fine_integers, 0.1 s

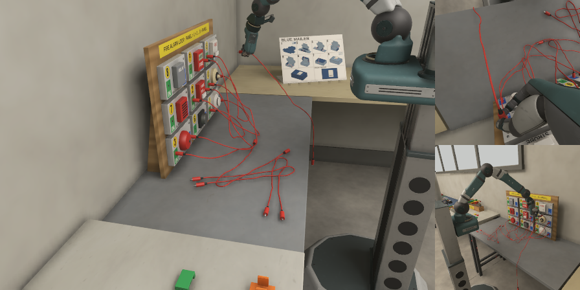R 637 -288 1122, 62 -62 -49, -14 52 -84, 2, tips 15 35 125, 16 59 126, 6 45 64. Base. Camera 155 1236 1442, 34 -83 -45, -93 -36 -4
63687,-28810,112186,-5879,22665,-11883,220,1457,3473,12472,1562,5885,12609,604,4501,6381,0,0,0

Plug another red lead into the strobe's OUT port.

67529,-28597,112887,-6110,22438,-11796,36,1455,4183,12274,1651,5019,12329,594,4505,6401,-3,0,0
